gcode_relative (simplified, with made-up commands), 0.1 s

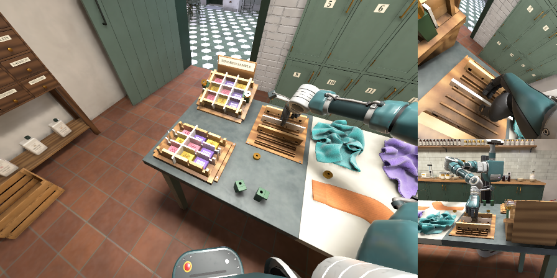R 605 -411 47, -1 0 -100, 84 -54 -1, 21, tips 15 28 124, 23 65 125, 7 65 125, -10 40 66, -21 39 60. Base. Camera 129 -13 554, 62 -6 -78, -10 -99 0

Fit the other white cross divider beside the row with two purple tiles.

G91 G1 X0.2 Y0.2 Z-0.8 A0.0 B0.0 C0.0 S19.9
M100 (thumb) -0.1 1.9 -0.2
M100 (index) 0.0 -2.5 0.0
M100 (middle) 0.0 -3.0 0.0
